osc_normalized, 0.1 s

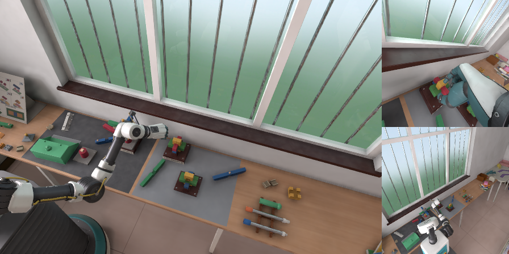R 619 -499 207, 35 -2 -94, 56 -80 22, 18, tips 16 23 124, 16 69 125, 6 43 74, -10 40 66, -22 39 59. Base. Camera -99 -854 1228, 62 17 -77, 31 -95 4

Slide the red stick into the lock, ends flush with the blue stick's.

[0.044, 0.136, 0.042, 0.013, -0.018, 0.053, 0.55, 0.000, 0.000, 0.000, 0.000, 0.000, 0.000, 0.000, 0.000, 0.000, 0.000, 0.000, 0.000, 0.000, 0.000, 0.000, 0.000, 0.000, 0.000]
